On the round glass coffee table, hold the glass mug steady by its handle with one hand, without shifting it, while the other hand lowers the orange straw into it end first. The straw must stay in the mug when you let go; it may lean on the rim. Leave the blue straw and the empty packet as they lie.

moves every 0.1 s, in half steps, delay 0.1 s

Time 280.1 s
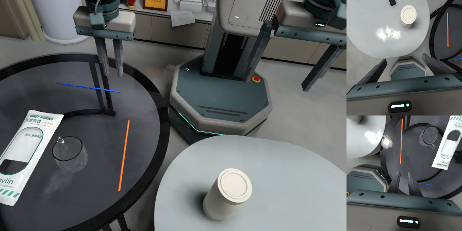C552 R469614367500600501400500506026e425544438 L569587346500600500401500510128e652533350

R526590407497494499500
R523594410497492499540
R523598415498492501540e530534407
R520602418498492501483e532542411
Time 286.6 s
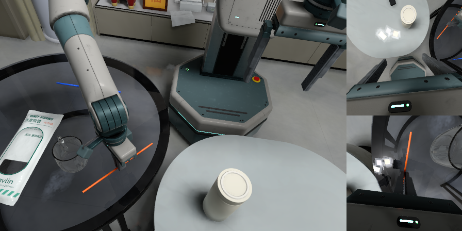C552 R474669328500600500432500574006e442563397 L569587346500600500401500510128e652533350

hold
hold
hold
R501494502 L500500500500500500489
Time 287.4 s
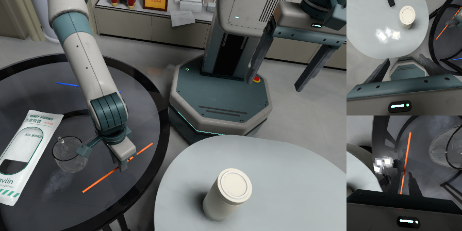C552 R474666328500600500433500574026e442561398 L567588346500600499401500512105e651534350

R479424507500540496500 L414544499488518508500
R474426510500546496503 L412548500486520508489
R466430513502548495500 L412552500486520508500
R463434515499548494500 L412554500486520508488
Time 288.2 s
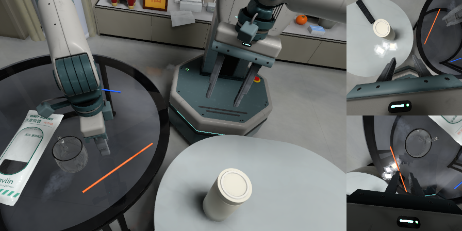C552 R464644332506600498474503596034e434553411 L539604346492599486405496532060e629543348

R441462520500546496500 L416562499486520508500
R439468521501546493500 L419562500486520508488
R437476520499548494500 L419566501486518508500
R435482521499548494503 L421566501485518507489
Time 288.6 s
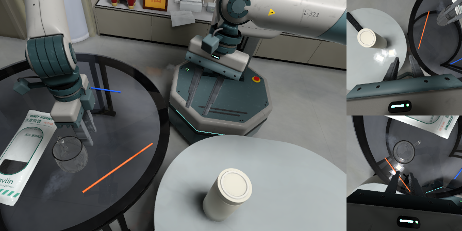C552 R454638335508600496501504600034e430551418 L525615346486597481410495543037e619549349

R435488521500548496500 L423570500485520507500
R437494522500548496500 L425570499484520509500
R437502522500548496500 L429574499484520509500
R441508520500548496500 L432576500484520509540e457548513
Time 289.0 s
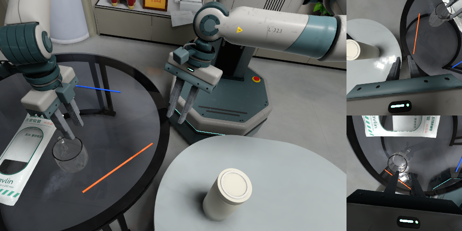C552 R443636338510599494528503596037e427552426 L512626345480595475415496553026e610557351

R443514519500546496500 L435578501484522509540
R447518518500546496500 L436580500484524509492
R452524515500546496500 L445580499484524509500
R459526512499546494500 L452576500484522509500
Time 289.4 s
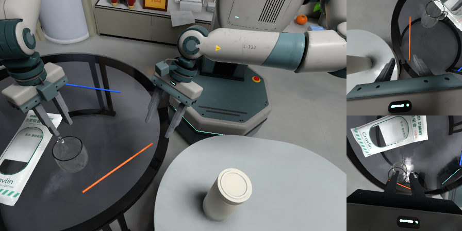C552 R432639341511599491556501583037e424556432 L499641345471591470424497565040e601567354

R469526510500540496500 L465562500485518507500
R479522507498532496500 L475546503489514505500
R488514503499520498500 L486526502493508503500
L496512500
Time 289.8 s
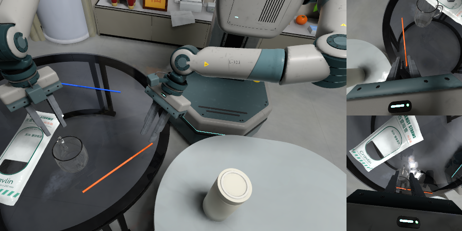C552 R427643343512599488571500570037e423558434 L493651345465587466430500572026e599573355

hold
L501500502
hold
hold
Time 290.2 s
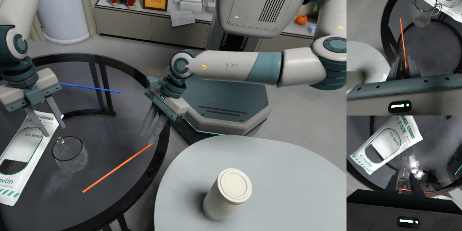C552 R426644343512598487575499567037e423558434 L493653345464587466431500573026e599575355

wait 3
L503496501
L503494503
hold
L503496501
hold
hold
R501506502500500500486 L500510500
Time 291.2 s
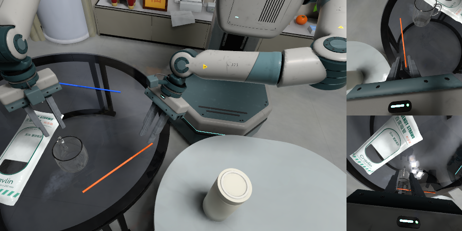C552 R426644343512598487574500567037e423558434 L493653345464587466431500573026e599575355

R503520501 L500524500500502500500e497516503
R504540500 L498546501e496528506
R506554499499500503500 L498560501501502502500e494536507
R507558497 L498562501
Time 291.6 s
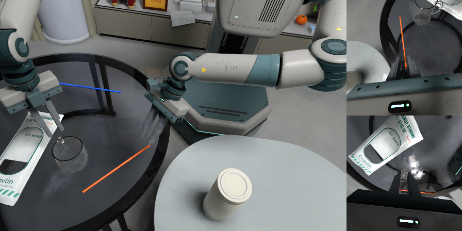C552 R426647343512598487574499567023e423559434 L493656345464587466432500573026e599577355

R507554497 L500554500
R507540497 L501538502
R505530498 L501526502
L501514502
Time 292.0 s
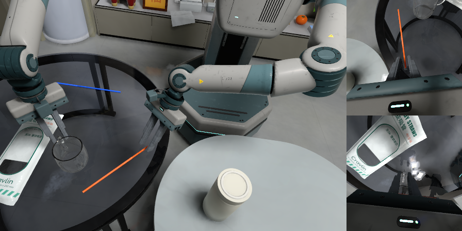C552 R427657342511599487574500567023e424562431 L492666345463587466432499573026e598582356

R503506501
hold
hold
hold
L500498500500500500482
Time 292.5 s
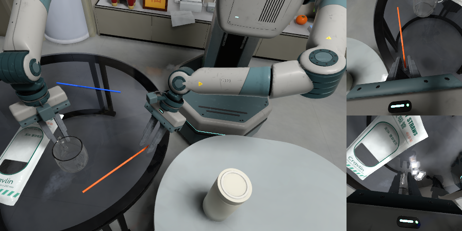C552 R428659342511599487574500567023e424563430 L492668345463586466432499573026e598584357

hold
L501498502
hold
R501496502500498500486 L501494502
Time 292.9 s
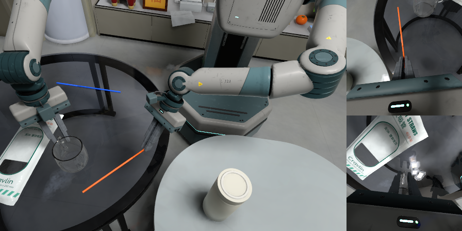C552 R428659342511599487574500567023e424563430 L492668345463587466432500573006e598584357

L497482503505498502500
R501498502500500500500 L493464503511494506500
L488446503522486510500
L483434506531480515500
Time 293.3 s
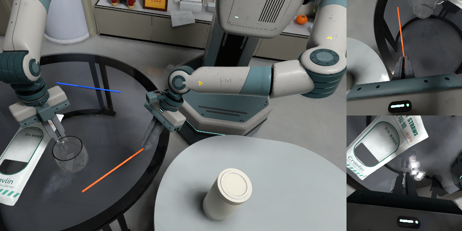C552 R428659342511599487574500567010e424563430 L491665345462587469431496572006e599583356

L479428507536476517500e510488493
L475426509539476518500e508488494
L474424510541476517500
L474424510541476517500
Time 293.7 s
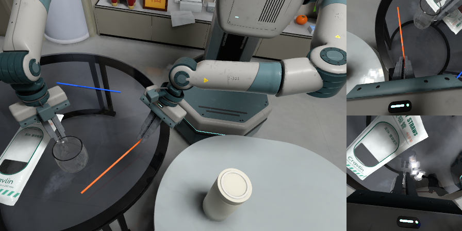C552 R428659342511599487574500567010e424563430 L488653346458589481423476559006e601580355

L473426508541474517500
L473428508539474518500
L473428508539474518500
L473428508539476518500
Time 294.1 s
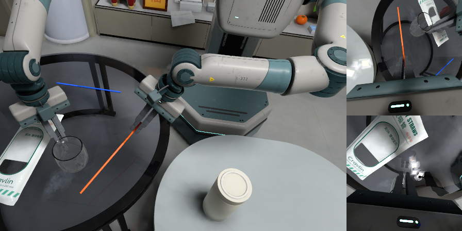C552 R428659342511599487574500567010e424563431 L483641348451587495419457540006e601580355

L472428506541476517500
L470428507541474519500
L470428507540474519500e496504502
L470430507539474518500e495500502
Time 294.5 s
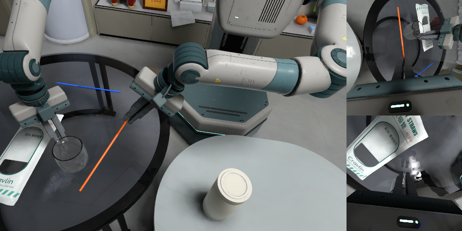C552 R428659342511599487574500567010e424563431 L479631348444583506419444520006e601581355

L470430507539476518500
L470432507541476517500
L470434507541474519500
L469434505540474519500
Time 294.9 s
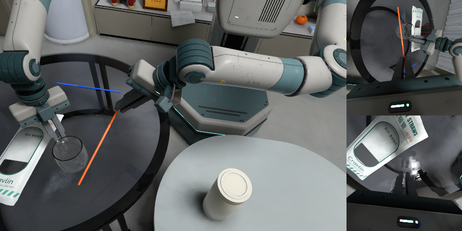C552 R428659342511599487574500567010e424563430 L474620349435575515424435494006e601581355

L471436504539474518500
L471436504539476518500
L471438504539476518500
L470440502539474518500
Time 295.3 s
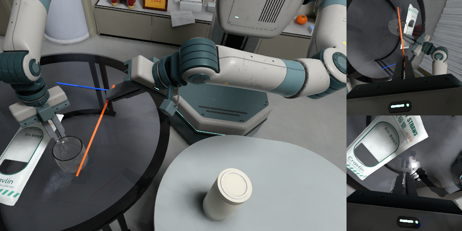C552 R428659342511599487574500567010e424563431 L468609350424562521435433465006e600584356

L472444502541474517500
L472446502541474517500e498516505
L472452502540474519500e502520504
L474456501540474519500e500524504
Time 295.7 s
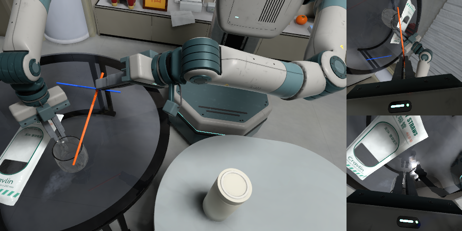C552 R428659342511599487574500567010e424563431 L463600350416550522448438441006e600586356

L476464500539476518500
L478472499539476518500
L480484500533480516500
L485494500525484513500
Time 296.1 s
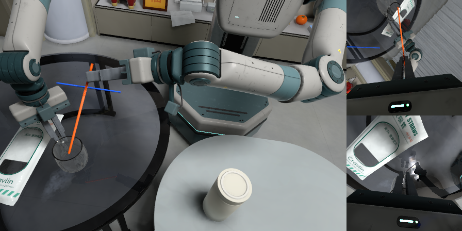C552 R428659342511599487574500567010e424562430 L459595350410538520461447424006e600590357

L492498501517490508500
L496498502
hold
hold
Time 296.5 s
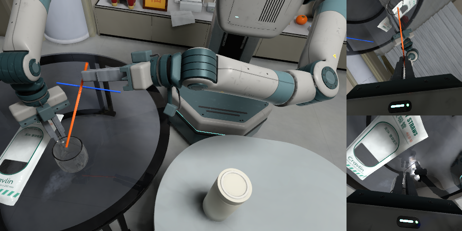C552 R428659342511599487574500567010e424562430 L457594350406531517470455416006e600594358

hold
L503520501499500503500
L503544503
L507568506495500509500
L509580511490500511500
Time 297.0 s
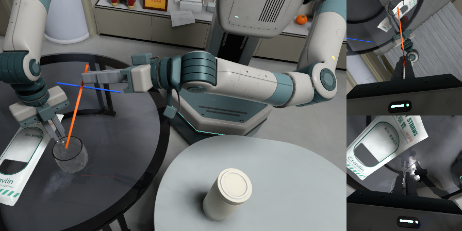C552 R428659342511599487574500567010e424562430 L457598350406530517470455416006e601599359

L514588516483500516500
L515590518480500518500e526594532
L513586514481500517500e518590536
R502496499 L507576510483500516500e508578538
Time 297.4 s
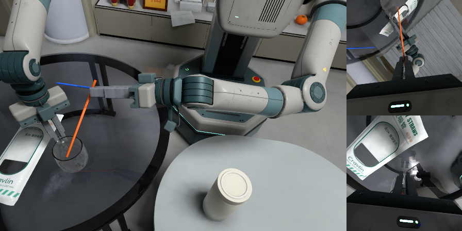C552 R428659342511599487574500567010e424563430 L459613352404523515475445420006e605614364

L501558502e494558536
L496540495493500508500e486536528
L496522495e486518517
Le489506509
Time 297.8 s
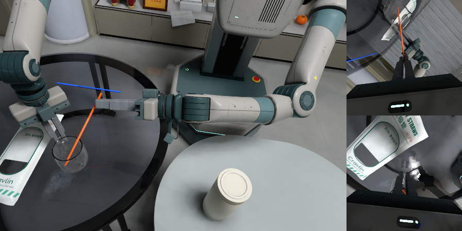C552 R428659342511599487574500567010e424563430 L459622352403517514478439424006e605622368

hold
hold
R501498502
hold
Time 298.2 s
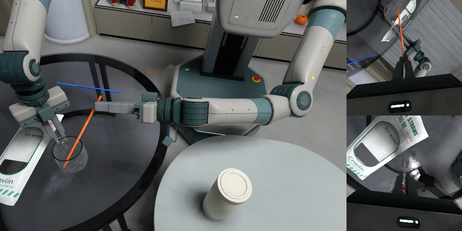C552 R428659342511599487574500567010e424562430 L458624352402517514479438424006e605622369

L501496502500500500524
hold
hold
hold
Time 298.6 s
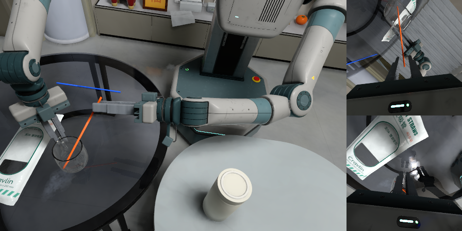C552 R428659342511599487574500567010e424562430 L458624352402517514479439424030e604622369

L513496499
L531492497
R501496502500500500526 L558484493
L585472490
L603462486
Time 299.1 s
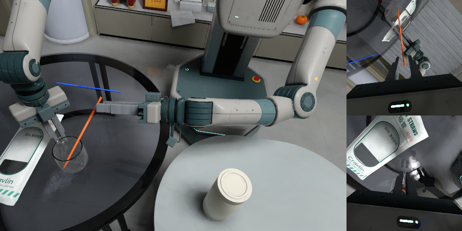C552 R428659342511599487574500567021e424562430 L462623351402517514479439424030e609623367

L610452485
R501488502 L598448488
R499474503 L577450491
R496448506 L551460497
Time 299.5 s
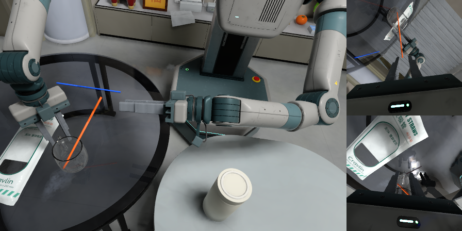C552 R428659342511599487574500567036e424562430 L479617348402517513479439424030e625622362

R493422510
R491404513
R491396513
R489406514
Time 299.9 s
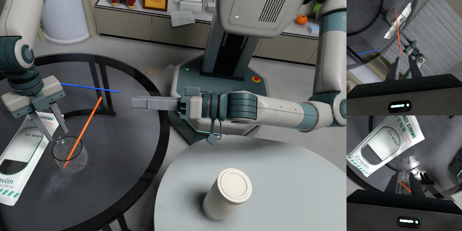C552 R426646343511598487574500567036e423559436 L485612348402517514479439424030e631621360

R492426512
R495450509
hold
hold
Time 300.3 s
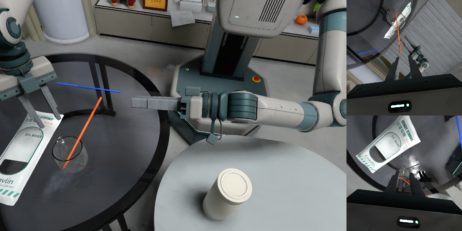C552 R425635345511598487574500567036e422558438 L485612348402517514479439424030e631621360

hold
hold
hold
hold
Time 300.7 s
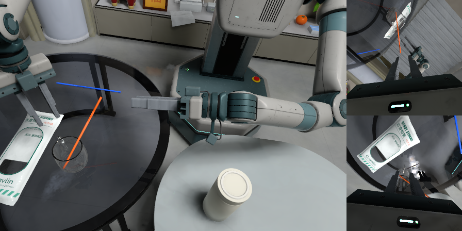C552 R425634345511599487574500567036e422557438 L485612348402517514479439424030e631621360

hold
hold
hold
hold
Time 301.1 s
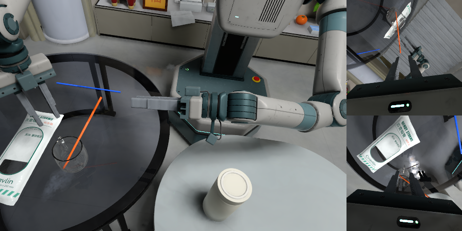C552 R425634345511599487574500567036e422557438 L485612348402517514479439424030e631621360

hold
hold
hold
hold
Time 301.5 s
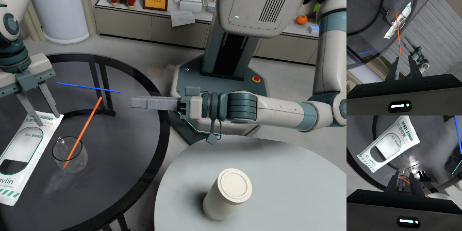C552 R425634345511599487574500567036e422557438 L485612348402517514479439424030e631621360

done
